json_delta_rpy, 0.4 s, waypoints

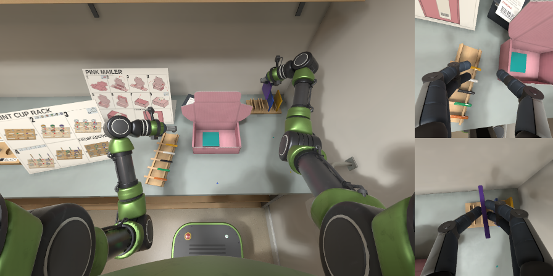R 820 -320 198, 57 -5 -82, 1 -100 7, 3, tips 0 -10 145, 12 9 147, -12 10 146. L 533 181 166, 47 -18 -86, 1 -98 21, 45, tips 0 32 145, 12 -31 146, -12 -30 146. Base. Head 0 58. Camera 104 -1 800, 53 0 -85, 0 -100 0

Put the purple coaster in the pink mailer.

{"right": {"position": {"x": -124.4, "y": 54.1, "z": 0.3}, "rotation": {"roll": 1.6, "pitch": -0.1, "yaw": 0.0}, "grip": 0.00, "thumb": {"thumb_x": 0.0, "thumb_y": 11.3, "thumb_z": -5.1}, "index": {"index_x": 0.0, "index_y": -9.6, "index_z": -4.1}, "middle": {"middle_x": 0.0, "middle_y": -7.9, "middle_z": -3.4}}, "left": {"position": {"x": -0.5, "y": 0.3, "z": 0.2}, "thumb": {"thumb_x": 0.0, "thumb_y": -0.1, "thumb_z": -0.3}, "index": {"index_x": 0.0, "index_y": -0.1, "index_z": -0.1}, "middle": {"middle_x": 0.0, "middle_y": -0.2, "middle_z": -0.3}}, "base": {"forward": 0.0, "left": -0.1, "turn_left": 0.0}}
